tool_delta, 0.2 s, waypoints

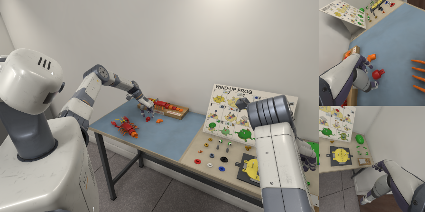R 314 396 364, 0 100 0, 96 0 29, 96, tips 15 -12 123, 21 106 124, 4 106 125, -13 107 122, -28 104 102. L -100 656 1074, 0 100 0, -96 -1 29, 27, tips 15 -18 124, 15 -76 126, 6 -43 74, -10 -41 66, -21 -39 60. Base. Camera 685, -2 48 88, 100 3 0

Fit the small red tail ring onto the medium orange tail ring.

R500500500 L502500510501500501501t500500500m500500500r500500500l501500500 B500500500
